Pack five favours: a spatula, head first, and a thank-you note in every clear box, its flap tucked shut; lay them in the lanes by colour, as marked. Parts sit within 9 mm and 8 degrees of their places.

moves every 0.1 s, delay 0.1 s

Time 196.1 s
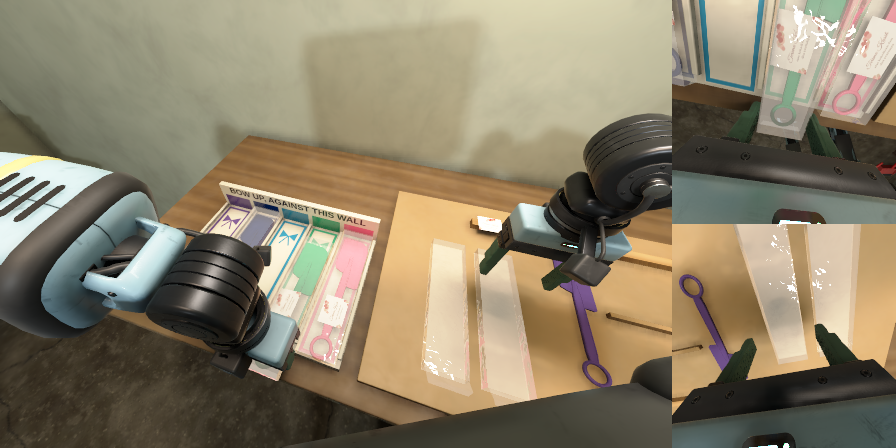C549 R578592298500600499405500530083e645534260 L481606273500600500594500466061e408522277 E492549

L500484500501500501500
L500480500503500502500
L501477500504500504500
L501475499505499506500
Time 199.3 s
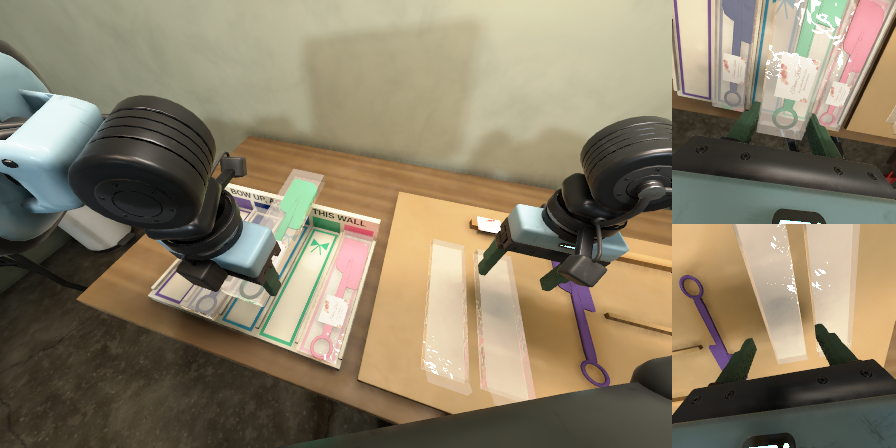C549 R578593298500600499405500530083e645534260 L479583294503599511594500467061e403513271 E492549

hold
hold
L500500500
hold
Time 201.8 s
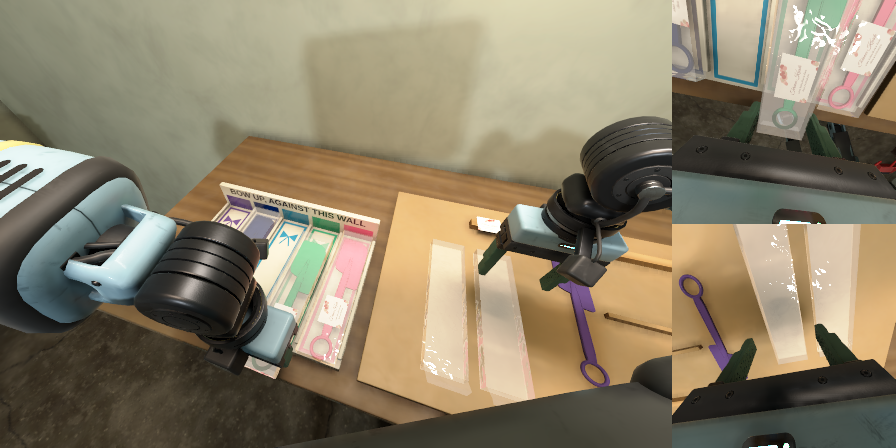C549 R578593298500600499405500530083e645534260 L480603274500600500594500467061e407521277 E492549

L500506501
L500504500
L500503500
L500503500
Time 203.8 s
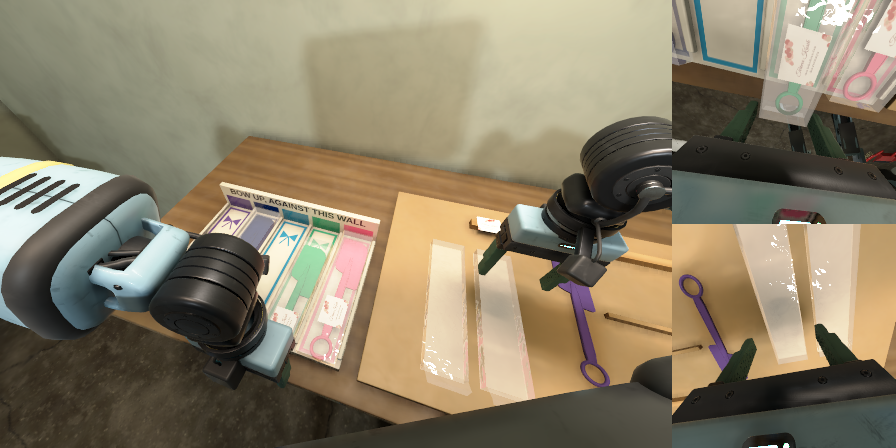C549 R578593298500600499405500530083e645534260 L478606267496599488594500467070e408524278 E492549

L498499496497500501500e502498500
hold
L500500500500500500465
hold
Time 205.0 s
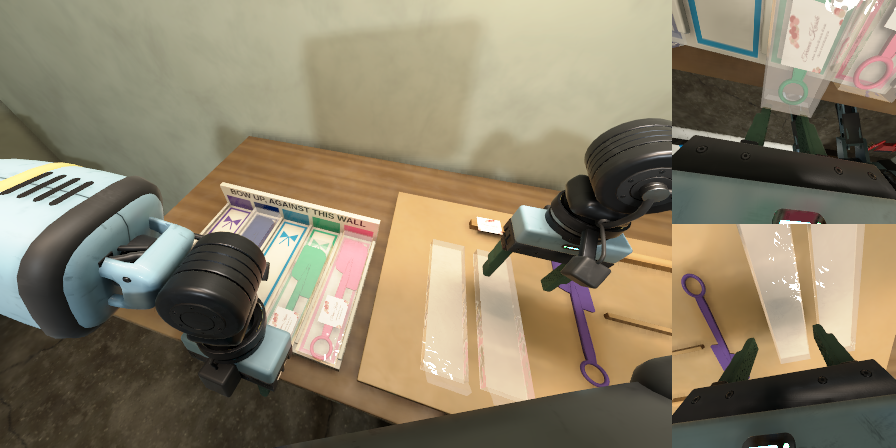C549 R582594298500600499405500531071e647536257 L477606265493598482594500466035e408525278 E492549

R529502494500501500491 L507501520511500496500
R532503493500502500500 L506501519511500496500
R536503493500502499491 L505500516509500497500
R537503492500502499500 L505500512507500498500
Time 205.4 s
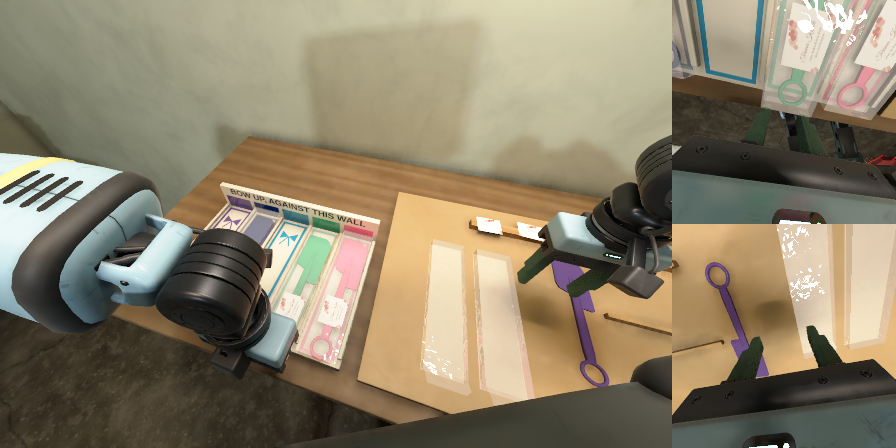C549 R593595295499600499406500533055e651541247 L480607272498600495594500466035e408524278 E492549

R538503492500502500492 L504500509505500499500
R537503492 L500496500
R536503493500501499493 L497489493
R532503493500502499500e500514476 L497480492e493483492
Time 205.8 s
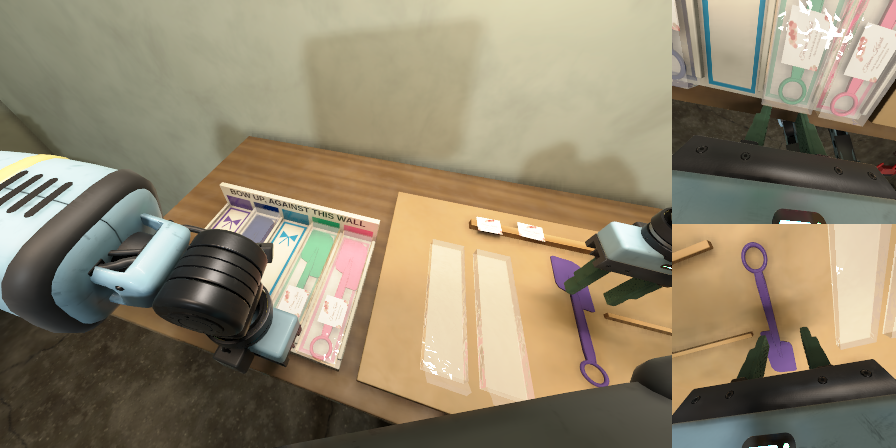C549 R609596292499600499406500535039e653547231 L481605274500600500594500466035e408523278 E492549

R528503494500502500496 L498474494
R524502495 L499475496500500500500
R518501497e500498488 L499482497
R510501498 L499491499
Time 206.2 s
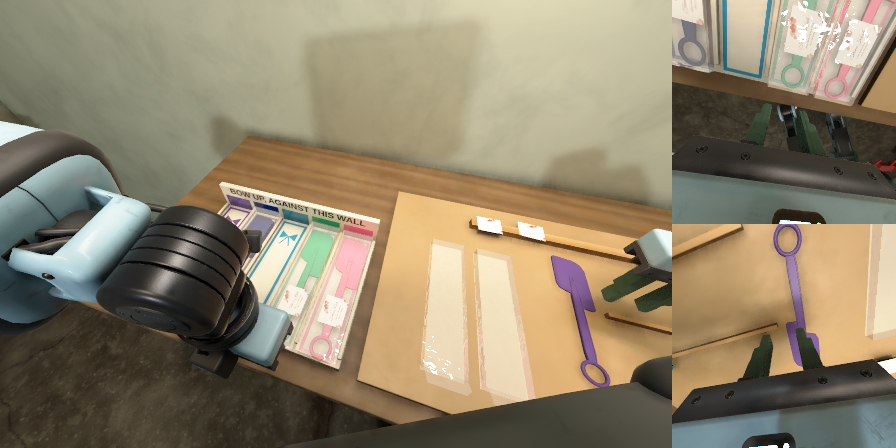C549 R620597290499600499407500537034e653552222 L480595272500600501594500466035e406516274 E492549

hold
hold
L500500500
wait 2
R499500500
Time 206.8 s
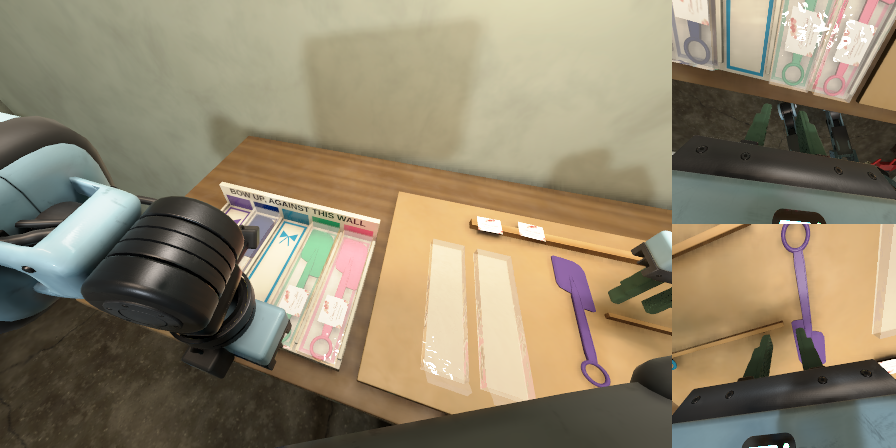C549 R622597289500600499407500537034e654551220 L480594272500600501594500466035e406515274 E492549

hold
R499500501
hold
R500500500
hold
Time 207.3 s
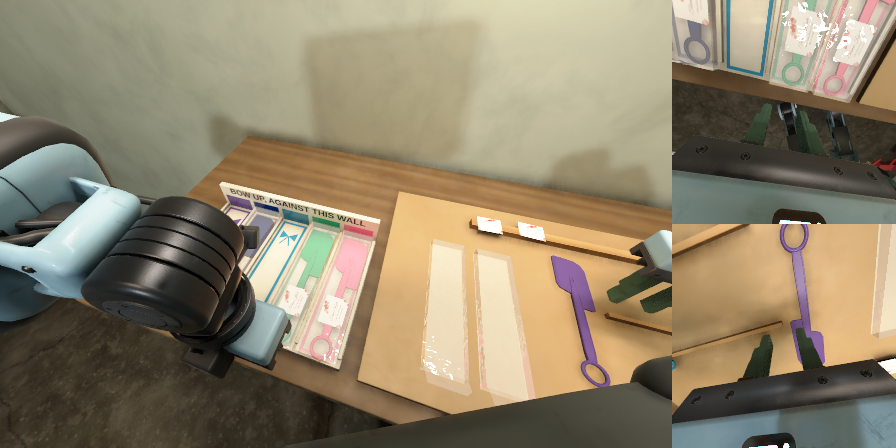C549 R622597289500600499407500537034e654551220 L480594272500600501594500466035e406515273 E492549

B498498500
B495495501
B490490502
B484484504
B479479505
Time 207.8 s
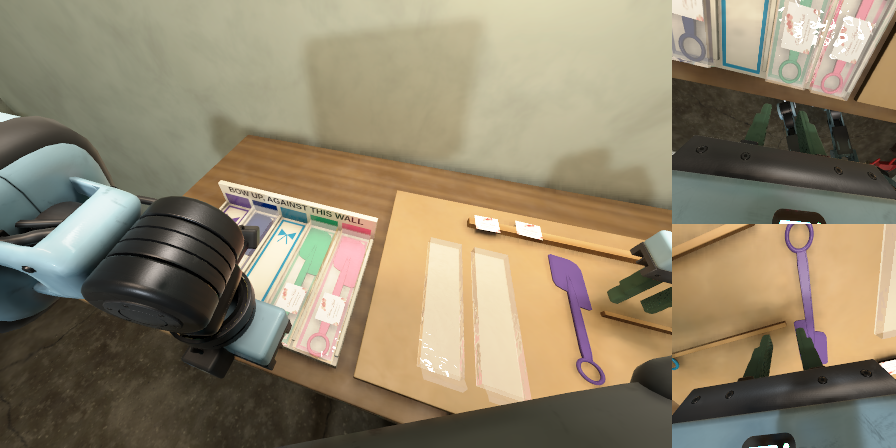C549 R622597289500600499407500537034e654551220 L480594272500600500594500466035e406515273 E492549

B475475506
B471471506
B467468507
B465466508
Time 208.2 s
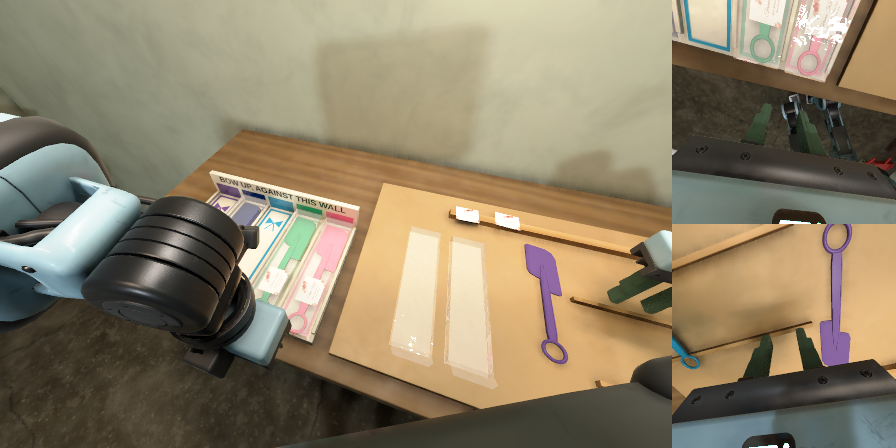C549 R622597289500600499407500537034e654551220 L480594272500600500594500466035e406515273 E492549

B464464508
B463463508
B463463509
B463463509
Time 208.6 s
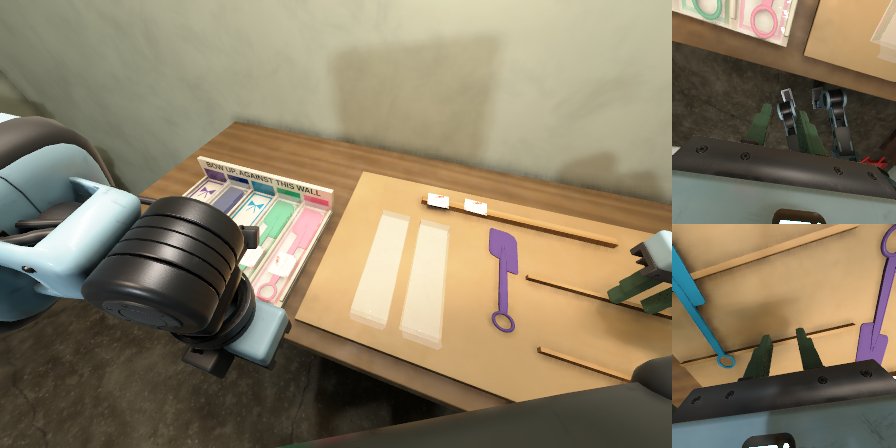C549 R622597289500600499407500537034e654551220 L480594272500600501594500466035e406515273 E492549

B465465508
B468468507
B471471506
B474475506
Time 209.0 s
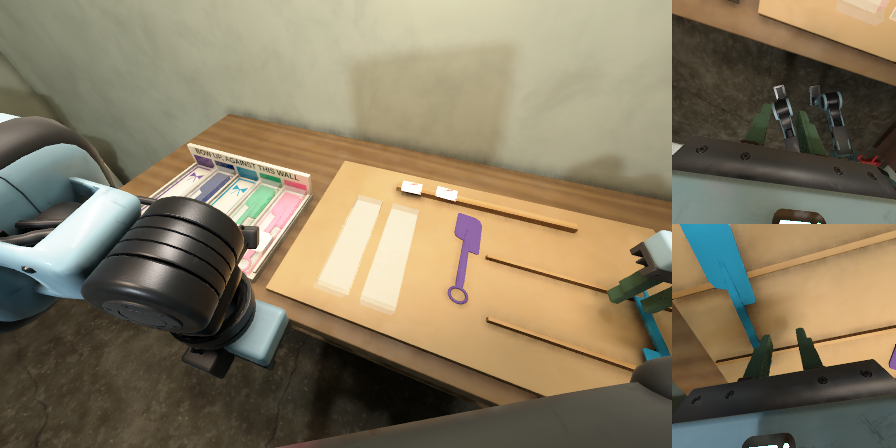C549 R622597289500600499407500537034e653551220 L479594272500600501594501467035e405515274 E492549

B479479505
B484484504
B489489502
B494494501
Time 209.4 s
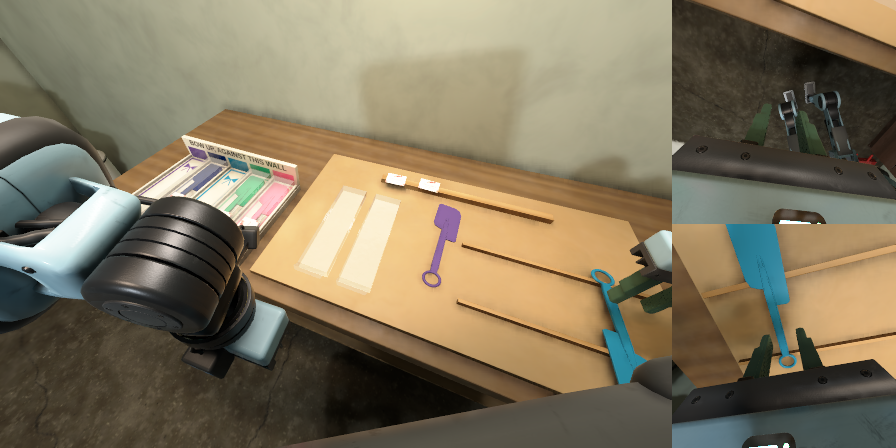C548 R622597289500600499407500537034e653551220 L479594272500600501594501467035e405515274 E492549

hold
hold
hold
hold
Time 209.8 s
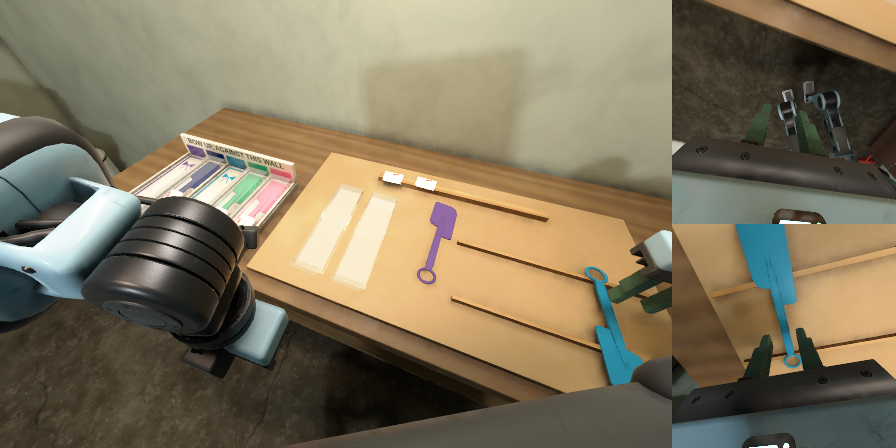C549 R622597289500600499407500537034e654551220 L480594272500600501594500466035e406515273 E492549

hold
R500511500500500500496
R500521500500500500492
R501524499500501500500
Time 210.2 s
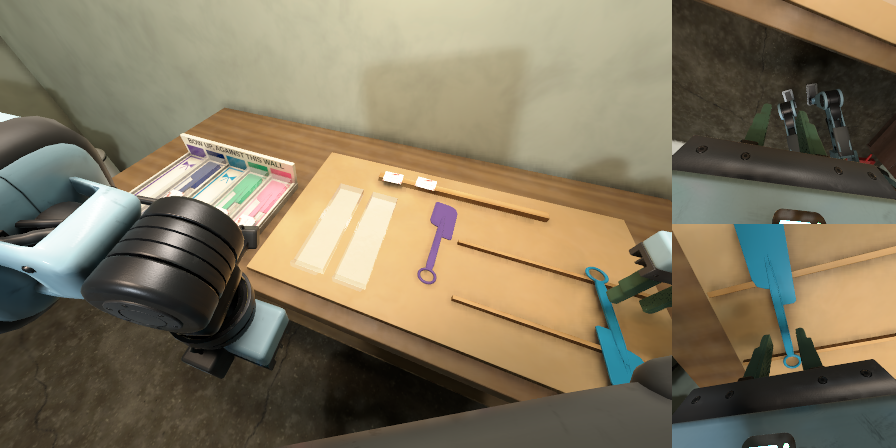C549 R622598289500600499407500537030e654551220 L480594272500600501594500466035e406515274 E492549

R501521499
R501514500
R500507500500500500482
hold
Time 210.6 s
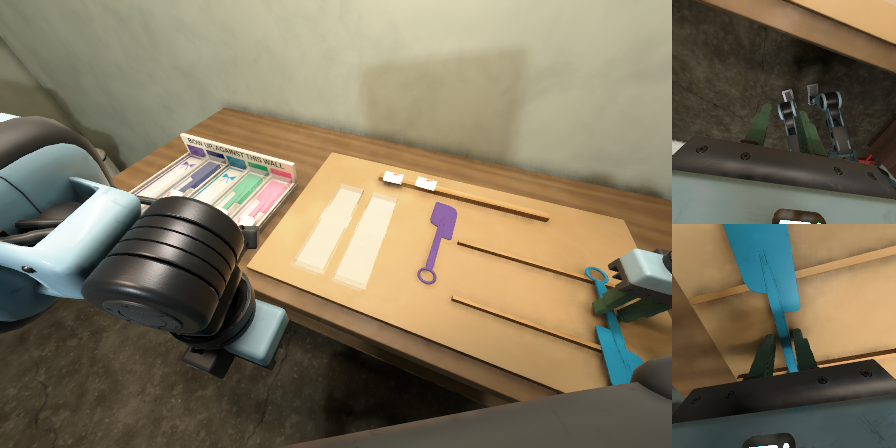C549 R622607289500600499407500537019e654550219 L480594272500600501594500466035e406515274 E492549

R500501500
hold
R500499500
R500489500 L497500502
R497478500500498500500e500503501 L493500504
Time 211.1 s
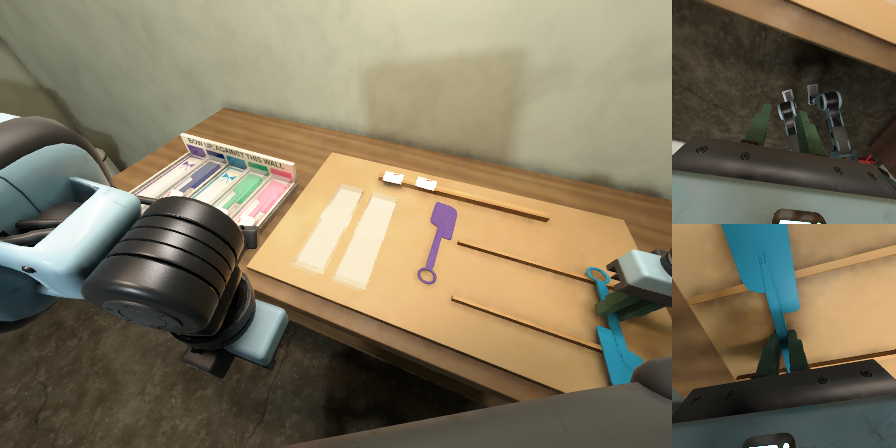C549 R622607289500600499407500537013e654550219 L479594272500600501594500466035e406515273 E492549

R485475500500489500500 L491500505
R473478501500480500500 L491501506500501500497
R465487502500473500500 L490501507
R460495502500470500500 L489501507500500500496
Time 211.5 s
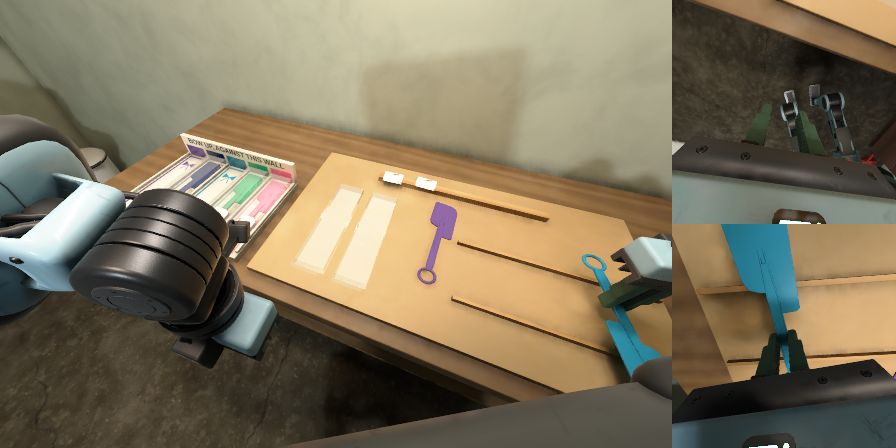C549 R614597289500600500402500518013e654550223 L476594274500600501594500466032e402516272 E492549

R459500502500469500500 L487500508500500500500
R459500503500468500500 L485500509500501500500
R460500504499469500500 L484501510
R459500505499469500500 L484501510500501500497
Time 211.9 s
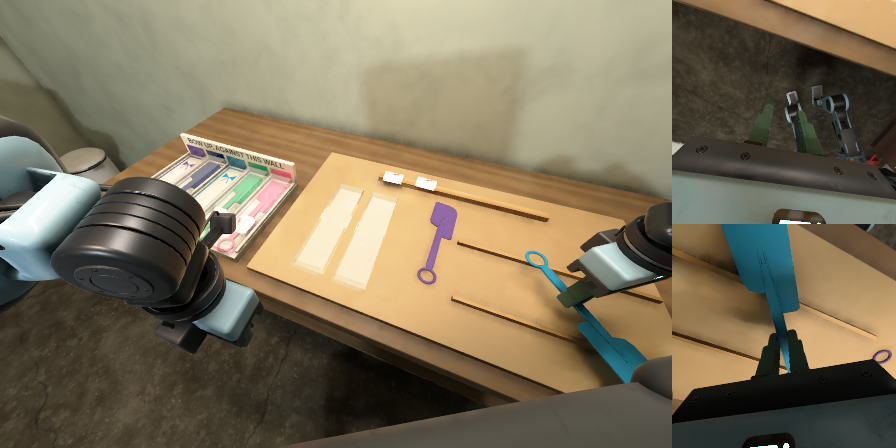C549 R597597291501600500404501471013e653545236 L470594278500600501594500465030e397517268 E492549

R459500505500469501500 L484500510
R459500504500469501500 L484500510
R459500503500469501500 L484501510
R459500503500469500500e478482542 L484501510500501500496e489501490
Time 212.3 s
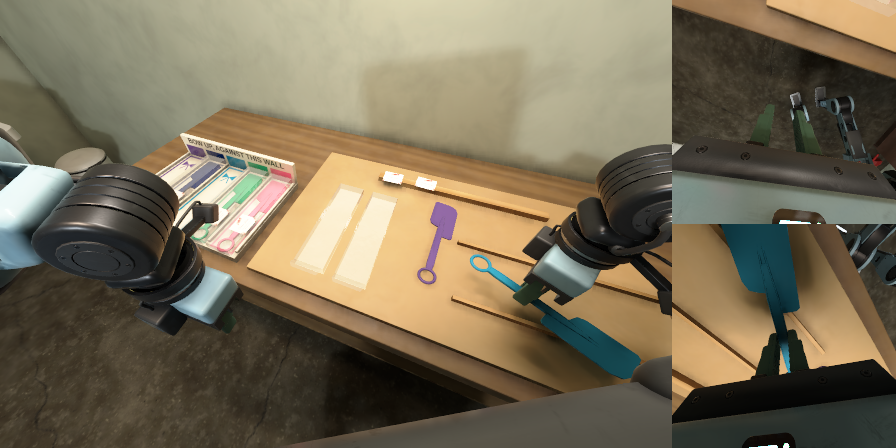C549 R580597292501600499427500431013e648540254 L463594282500600501593500464027e391519264 E492549

R458500501500469500500 L484501511e492500491
R458499500500469500500 L483500511
R458500499500469501500 L483500510500501500500
R459500499500469501500 L484501510500501500496
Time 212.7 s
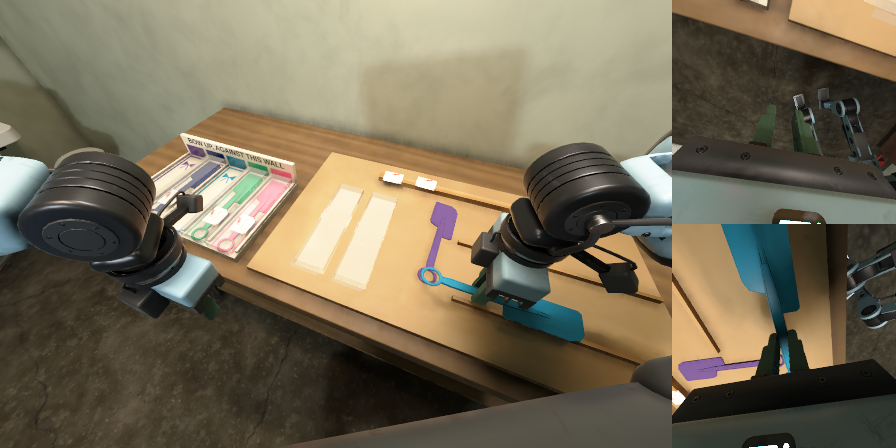C549 R562597293501600499466500406013e637533273 L456594287500600500593500463023e386520260 E492549

R460500499500469501500e465492533 L484501510
R460500500500469500500e464490531 L484500510500501501500
R460499501500469500500 L484500510
R459499501500469500500 L485501510500501500497
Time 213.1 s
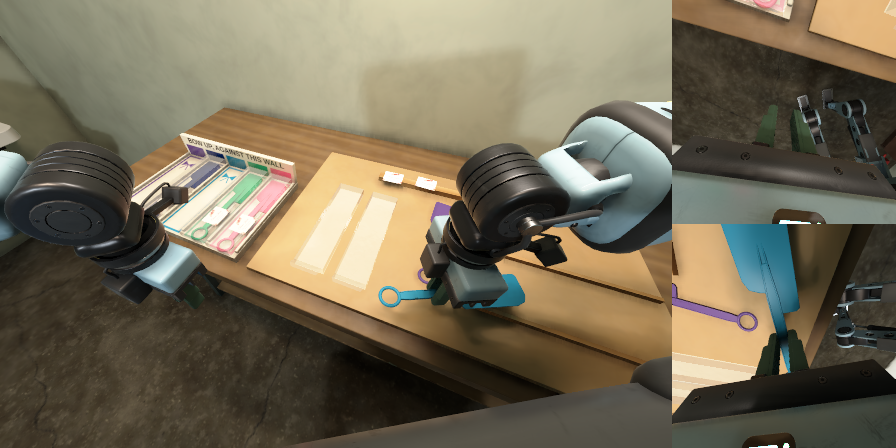C549 R544596292501600500512500401013e622529287 L449594291499600500592501462019e383522256 E492549

R459500501500469500500 L486500510
R459500502500469500500 L486501509
R459500502500469501500e459498518 L487500508e495500494
R459500502500469501500 L488500507e497497495
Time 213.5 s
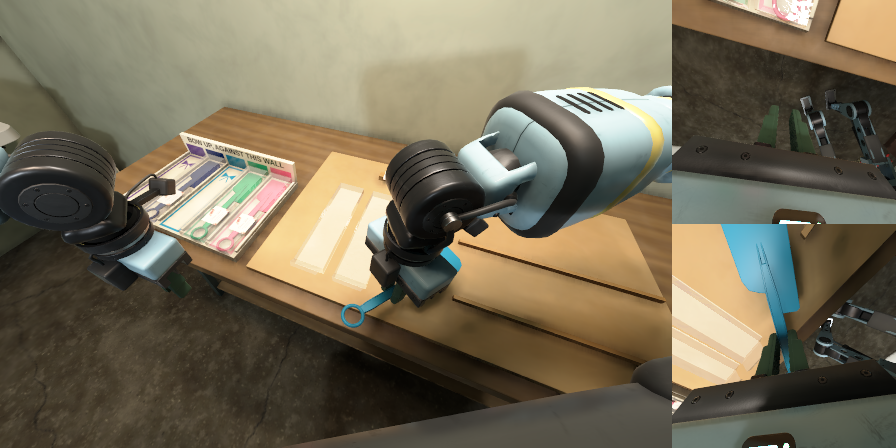C549 R527596293501600500555499417013e604528298 L443594295499600500592501461016e380524253 E492549

R459500502500469500500 L491501506501501500500e497500496
R461500501500470500500 L493501504500501500497
R466499501500474500500 L493500504
R475500501500480501500 L494500504
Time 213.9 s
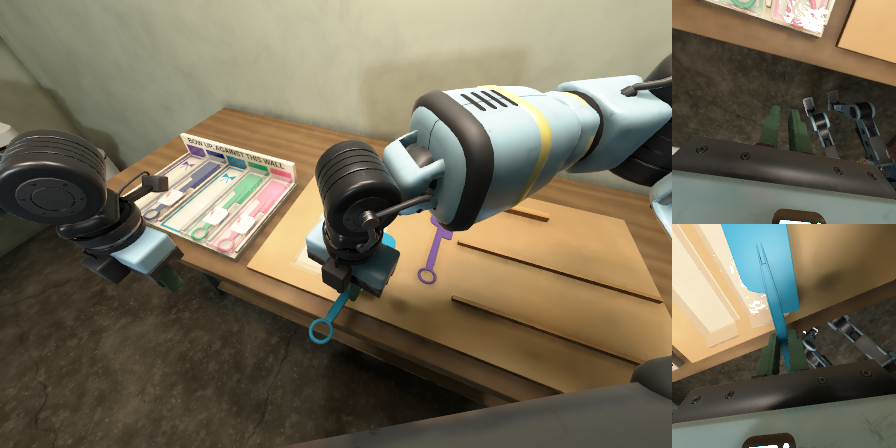C549 R510597294501600500586499449013e587529304 L439595298499600500592501460013e379524252 E492549

R486500501500489501500 L496500503
hold
R500500500
hold
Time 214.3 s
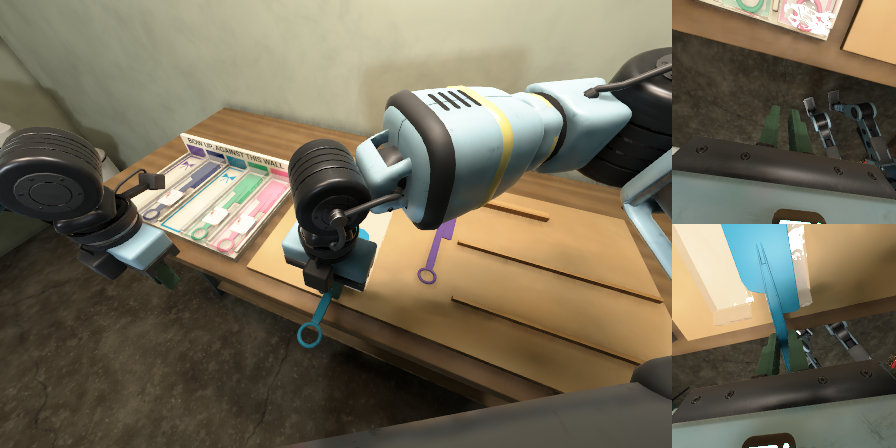C549 R505597295500600500592500462013e580530305 L438595299499600500592501460013e378525251 E492549

hold
hold
R500500501
hold
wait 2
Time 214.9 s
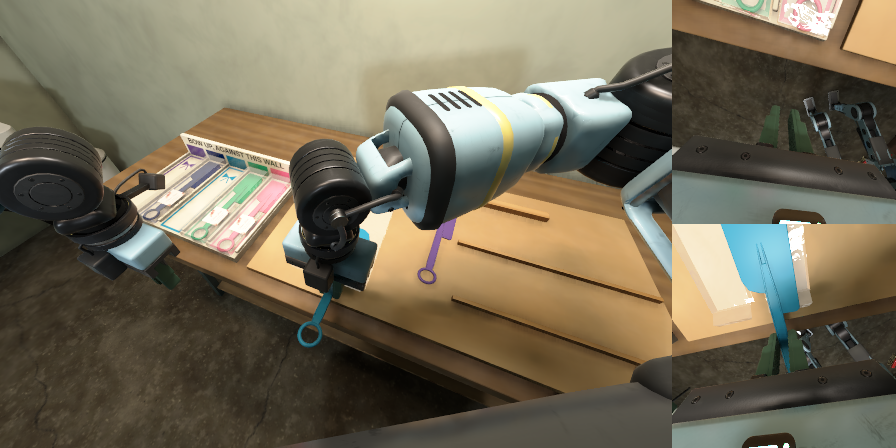C549 R505597295500600500592500461013e580530305 L438595299499600500592501460013e378525251 E492549

R491501492
R480502484
R469503476 L499500500
R462503470e454499499
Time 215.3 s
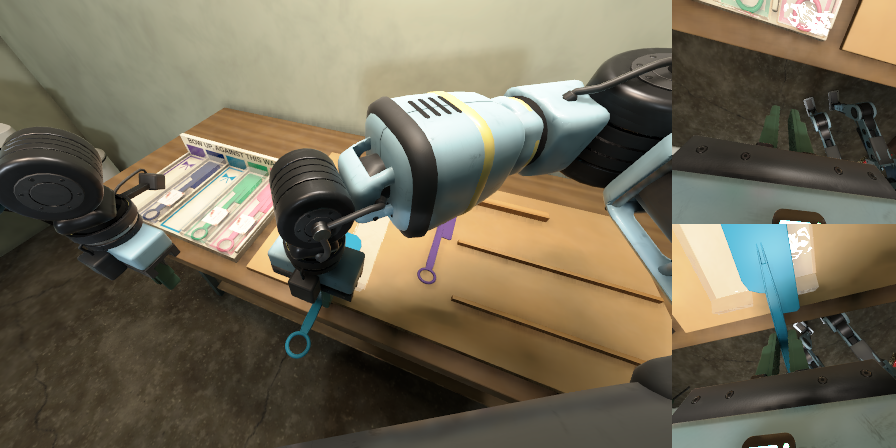C549 R499597290500600500592500461013e575530306 L438595299499600500592501460013e378525251 E492549

R458503466e449498496
R459505466e449501493
R466514472 L500501500
R475521480
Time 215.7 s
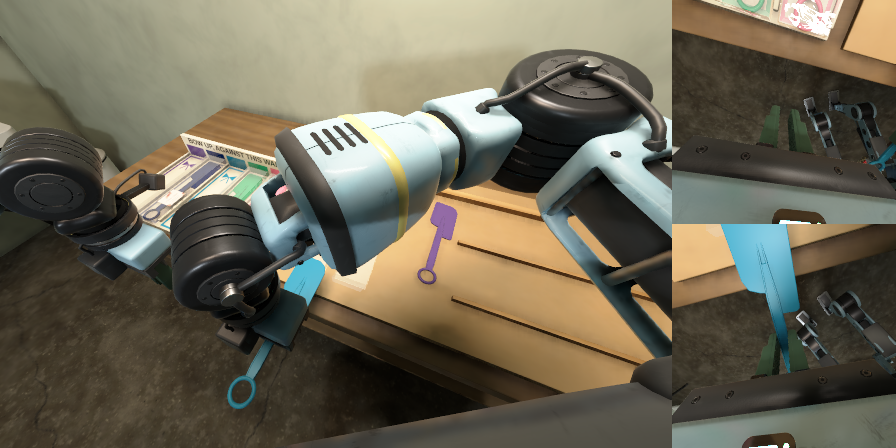C549 R482599277501600500592499461013e555530304 L438595299499600500592501460013e378524251 E492549

R489522497
R502518513
R511510525
R514503532
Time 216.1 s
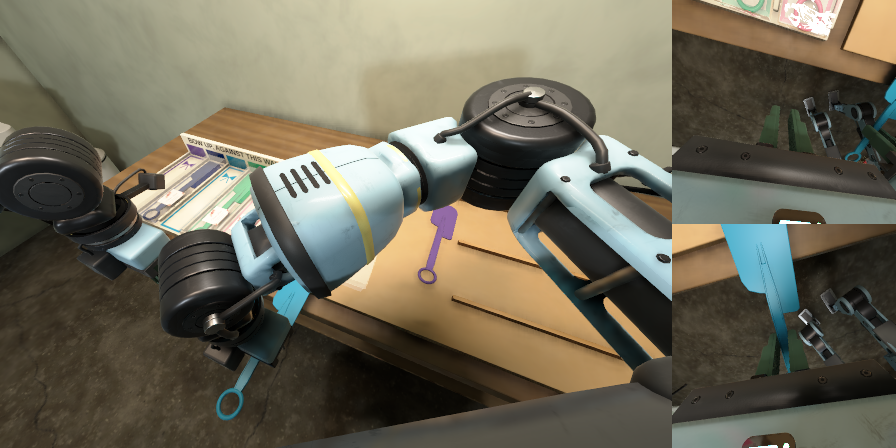C549 R479608277500600500592500462013e548535303 L438595299499600500592501460013e378525251 E492549

R515501537
R516501538
R514501534
R511501525
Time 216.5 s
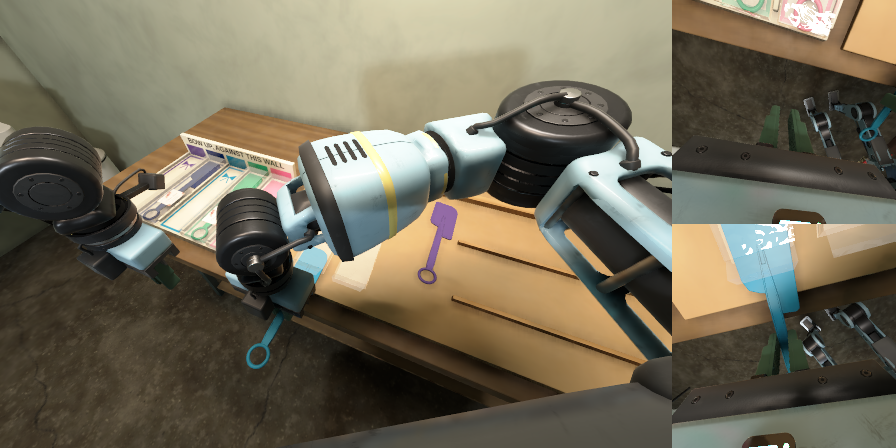C549 R485608292500600500592500461013e558537305 L438595299499600500592501460013e378525251 E492549

R506502515502500499500
R503503507503500498514
R500502502
hold
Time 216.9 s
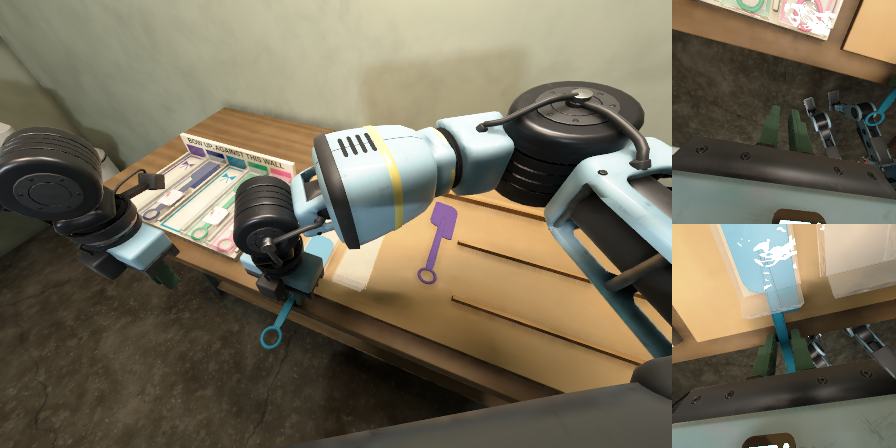C549 R488609298502600502592499462027e561537306 L438595299499600500592501460013e378525251 E492549

hold
hold
hold
R500489500e500490499
R501477501500501500500
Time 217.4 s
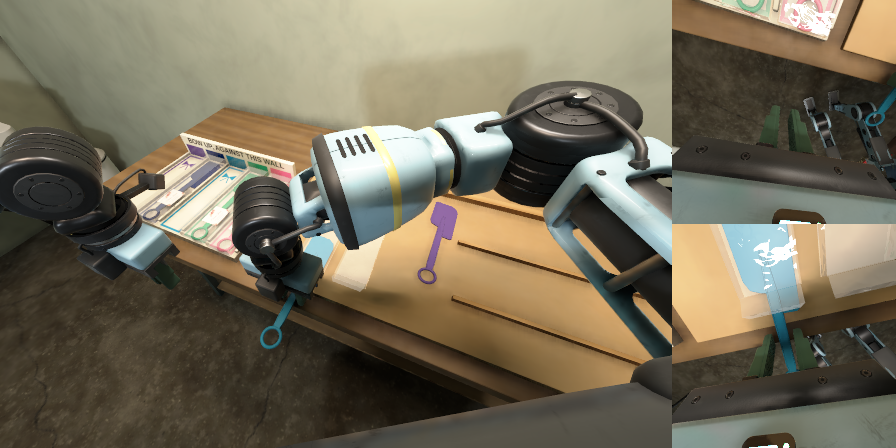C549 R487609298502600502592499462027e561537306 L438595299499600500592501460013e378525251 E492549

R506469509500505501500
R514469518500510500505
R522480531500516500500
R527494539500521500503
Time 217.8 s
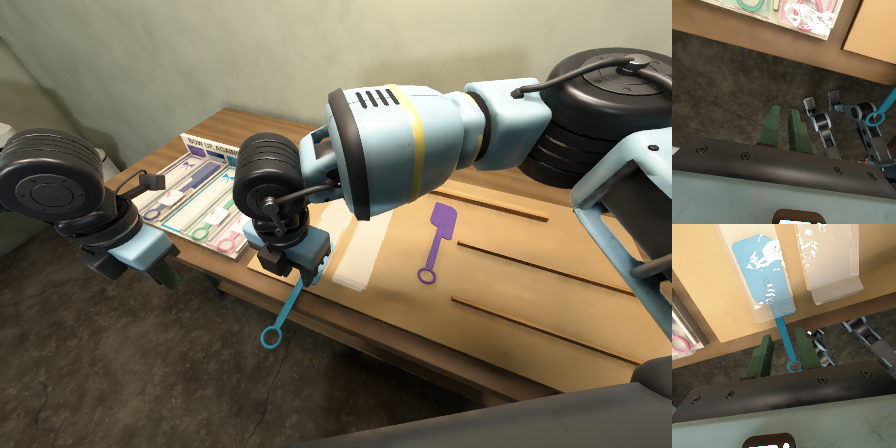C549 R491597304502600502588500452032e565530306 L438596299499600500592501460013e378525251 E492549

R530502543499523501500
R530502543500523501504
R530501543500523500500
R530501543500523500503e518499499
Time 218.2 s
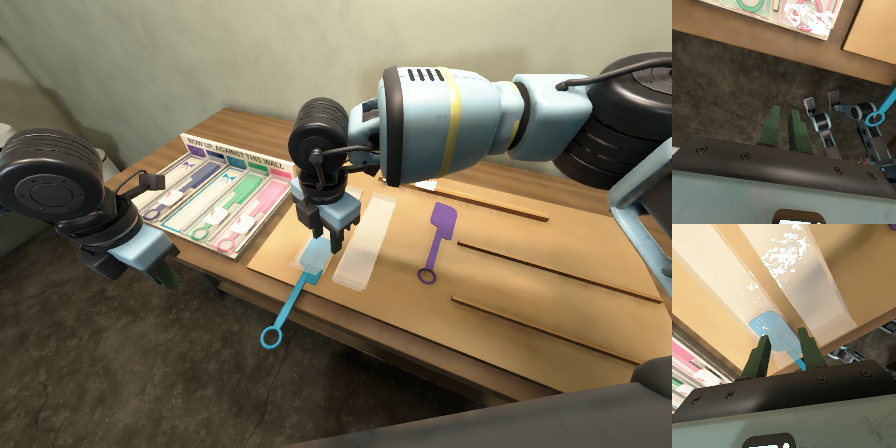C549 R504597322501600501567500426039e577531306 L438596299499600500592501460013e378525251 E492549

R530501543500523500500
R530501543501523500503
R530501543500523500500
R530501543500523500503
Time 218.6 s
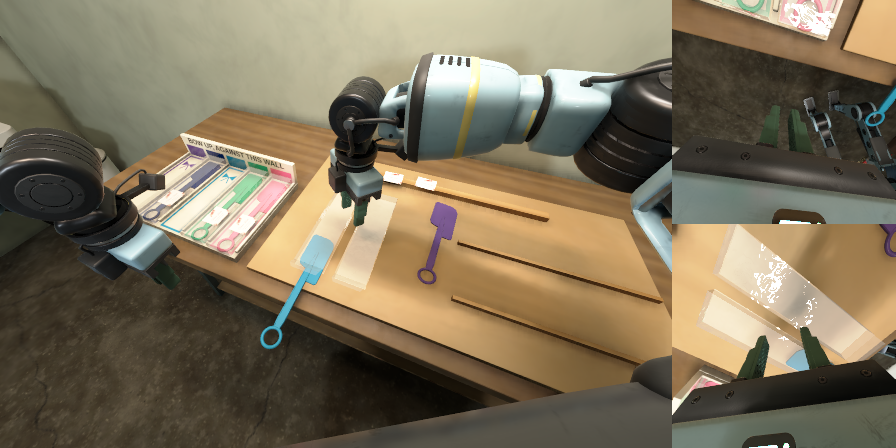C549 R517598340502600501538500407045e583532305 L438595299499600500592501460013e378525251 E492549

R530502543500524500500
R530502542501523500504
R530502542501523501500
R529501542500523501500
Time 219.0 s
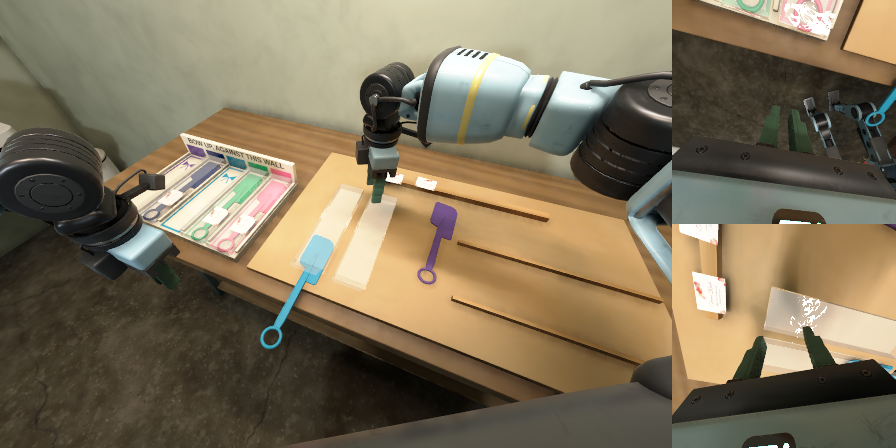C549 R530598358501600500504500400052e585534305 L438595299499600500592501460013e378525251 E492549

R527501540500521500500
R524501536500519500504
R520501530501516500500
R515502523501512500500
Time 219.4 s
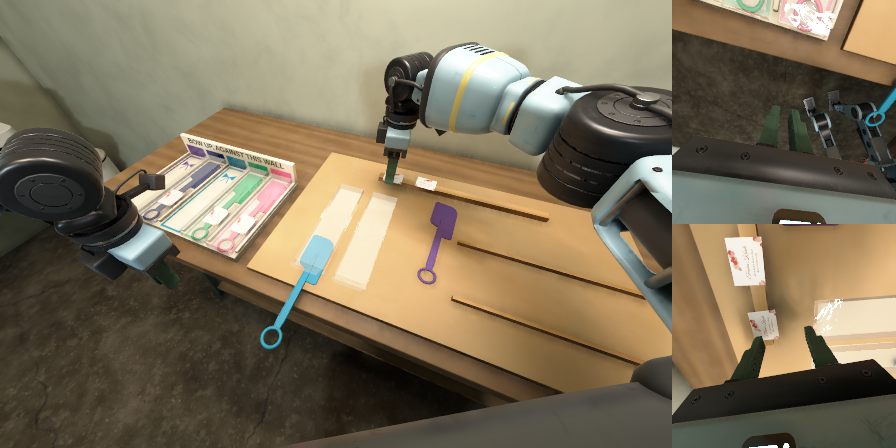C549 R542598375500600499473499404056e577538306 L438595299499600500592501460013e378525251 E492549

R509501514501507499500
hold
hold
R500499500500500500500
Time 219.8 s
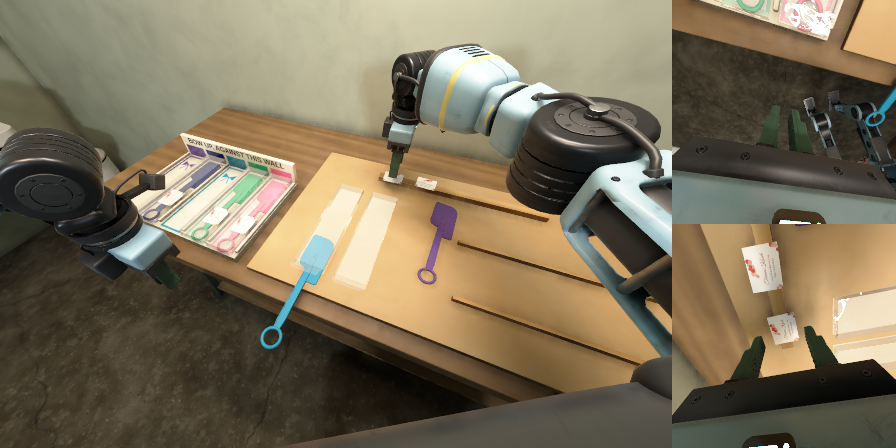C549 R545599380501600500464500407056e569541307 L438595299499600500592501460013e378525251 E492549

hold
hold
R499509501500500500496
R500517501500500500492
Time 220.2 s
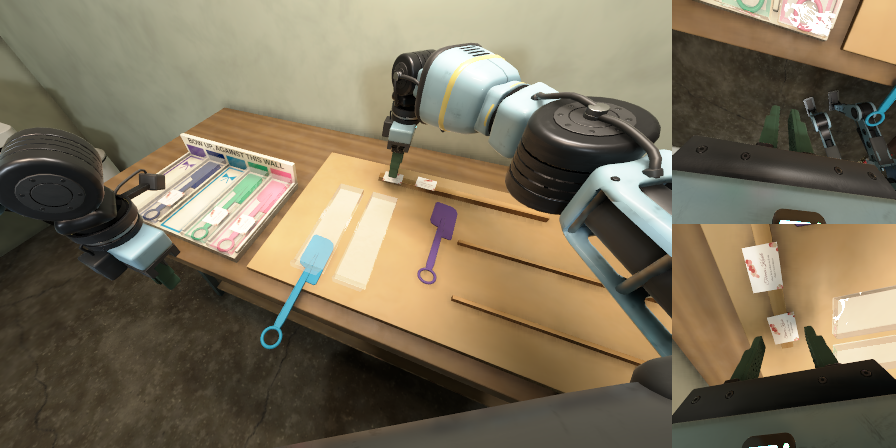C549 R545599380501600500464500407056e569541307 L438595299499600500592501460013e378525251 E492549

R500520500
R500517500
R500512500
R500506500500499500491
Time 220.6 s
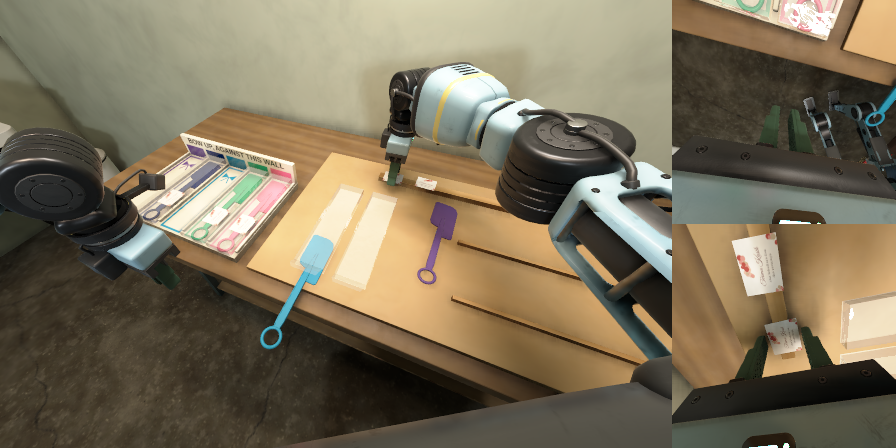C549 R545607380501600500464500407048e568545307 L438595299499600500592501460013e378525251 E492549

hold
R500499500500500500500
R499490499
R498479498500499500500
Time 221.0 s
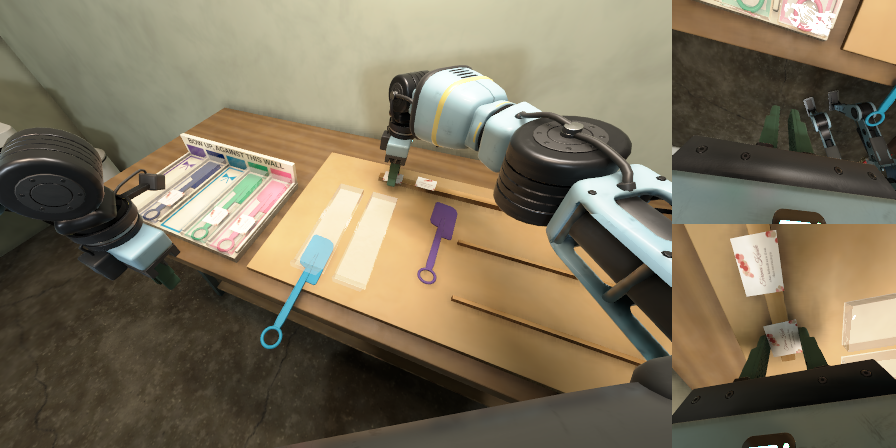C549 R545607380501600500465500406041e567545307 L438595299499600500592501460013e378525251 E492549

R493477490500495500500
R487482481500490500500
R483488474500486500500
R477494466500483501500e528485496
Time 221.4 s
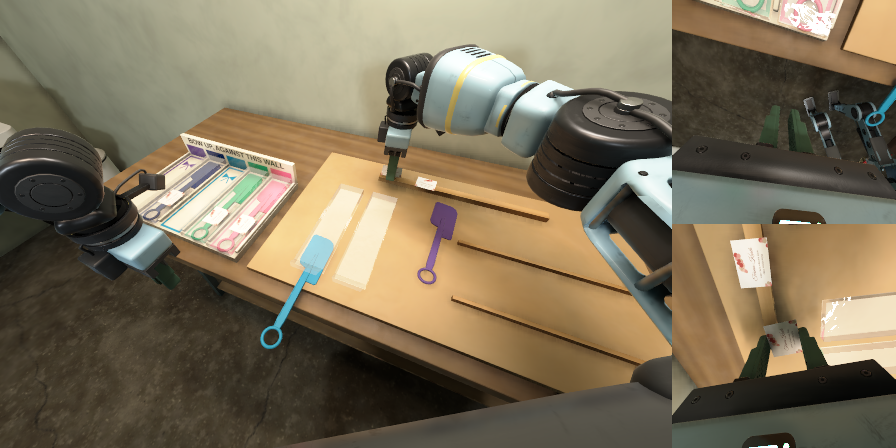C549 R541599374501600500475500403041e575539307 L438595299499600500592501460013e378525251 E492549

R472499459500480501500
R470502455499477500500
R469502456499477500500
R469502456500477500500
